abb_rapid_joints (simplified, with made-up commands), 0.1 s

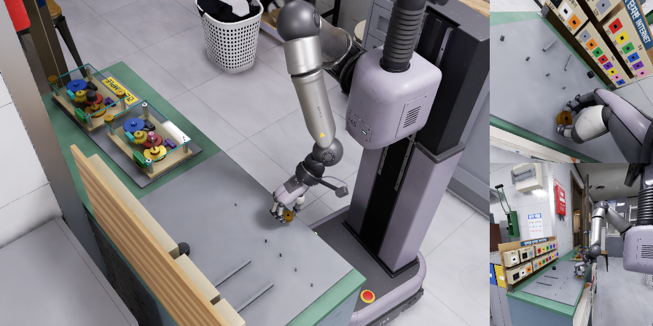R joints 139 -8 47 130 -107 -52 145, 365 51 37, 0 0 -100, 99 -14 0, 19, tips 12 22 105, 21 54 106, 6 53 105, -8 34 51. Torso joints 656. Base. Camera 845 648 1054, -35 -58 -74, -85 52 0
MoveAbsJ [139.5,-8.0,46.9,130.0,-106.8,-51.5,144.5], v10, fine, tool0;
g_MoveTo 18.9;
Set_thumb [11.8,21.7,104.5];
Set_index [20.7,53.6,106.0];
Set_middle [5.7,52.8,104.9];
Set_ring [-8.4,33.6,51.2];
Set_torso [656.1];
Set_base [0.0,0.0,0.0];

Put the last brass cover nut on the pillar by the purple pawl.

MoveAbsJ [147.6,0.4,48.8,132.5,-98.1,-50.2,132.6], v400, fine, tool0;
g_MoveTo 3.9;
Set_thumb [15.0,43.9,97.5];
Set_index [18.3,41.3,101.9];
Set_middle [5.1,43.2,101.0];
Set_ring [-8.4,33.6,50.3];
Set_base [0.0,0.1,0.0];
